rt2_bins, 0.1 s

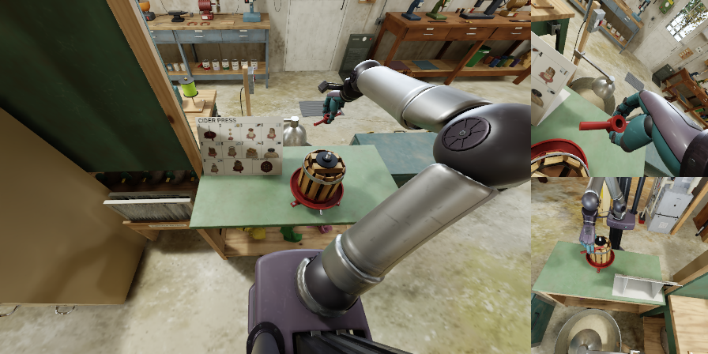R 625 -122 339, 0 -1 -100, 100 2 0, 25, tips 15 25 124, 23 65 125, 7 65 125, -10 43 56, -22 42 51. Base. Camera 16 150 773, 59 -2 -81, -3 -100 0

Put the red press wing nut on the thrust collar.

0 108 131 128 127 128 138 229 128 128 128 128 128 128 128 128 128 128 128 128 128 128 128 128 128 128
